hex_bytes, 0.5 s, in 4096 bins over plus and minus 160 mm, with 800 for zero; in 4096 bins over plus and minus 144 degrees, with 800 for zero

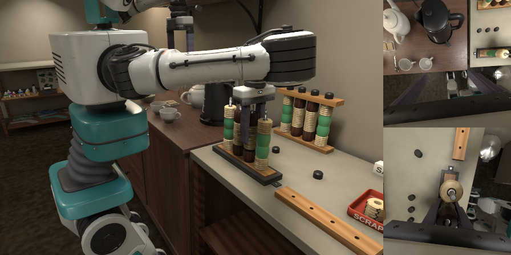R 182 332 741, 0 100 0, -87 0 -49, 41. L -48 129 1065, 0 100 0, 56 0 -83, 128. Base. Camera 443, -1 37 93, 100 2 0

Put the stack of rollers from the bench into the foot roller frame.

80080586180080080082A800800800800800800000800800800
